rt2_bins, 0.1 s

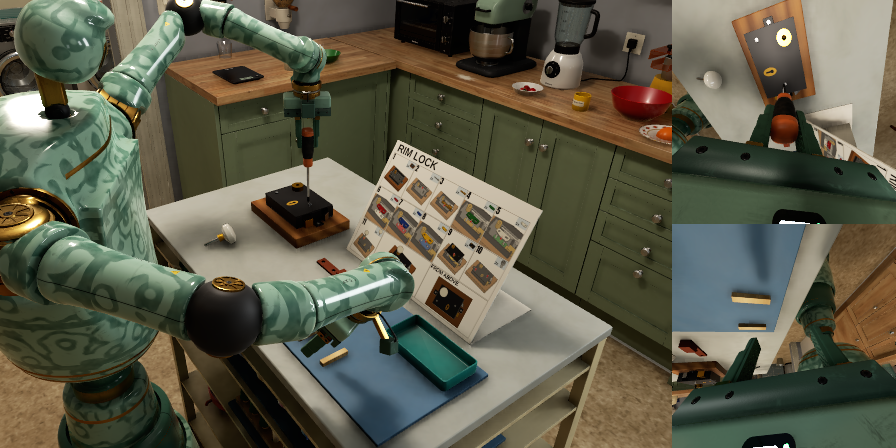R 461 -140 99, -47 34 -82, -58 -82 -1, 70. L 463 399 247, -1 -1 -100, 100 3 -1, 28. Base. Camera 421 -904 797, 7 85 -52, 100 -8 0

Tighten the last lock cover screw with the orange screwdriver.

0 128 128 128 128 128 128 92 128 128 128 128 128 128 255 128 128 128
